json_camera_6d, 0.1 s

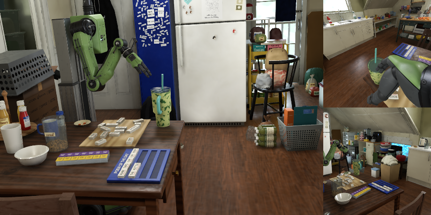R -89 -205 2005, 54 68 50, 31 39 -87, 77, tips 15 1 124, 24 93 125, 6 93 125, -10 40 66. Base. Camera 653, -7 -96 -28
{"arm": {"position": [-0.089, -0.205, 2.005], "rotation": [0.782, -0.623, 0.003, 0.314, 0.391, -0.865], "gripper": 0.077, "thumb": [0.015, 0.001, 0.124], "index": [0.024, 0.093, 0.125], "middle": [0.006, 0.093, 0.125], "ring": [-0.010, 0.040, 0.066]}, "base": [0.000, 0.000, 0.000]}

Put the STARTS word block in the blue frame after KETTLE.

{"arm": {"position": [-0.095, -0.195, 1.999], "rotation": [0.798, -0.603, 0.002, 0.294, 0.386, -0.874], "gripper": 0.077, "thumb": [0.015, 0.001, 0.124], "index": [0.024, 0.093, 0.125], "middle": [0.006, 0.093, 0.125], "ring": [-0.010, 0.040, 0.066]}, "base": [0.000, 0.000, 0.000]}
